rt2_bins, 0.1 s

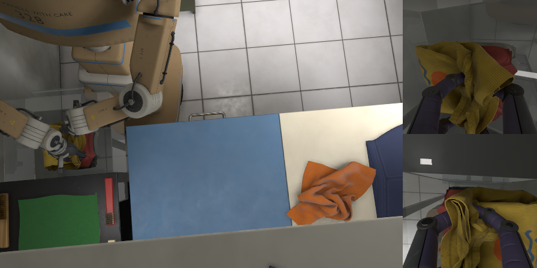R 449 -57 756, 23 4 -97, 17 -99 0, 4, tips 0 -12 145, 0 9 145. L 351 -75 758, 9 -42 -90, -16 89 -43, 3, tips 0 12 145, 0 -7 144. Base. Camera 474 405 1972, -12 -1 -99, -7 100 0

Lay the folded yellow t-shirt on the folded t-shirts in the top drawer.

0 128 129 128 129 128 128 211 128 124 129 128 133 129 128 129 129 131 128 128 209 128 132 129 128 123 129 128 128 128
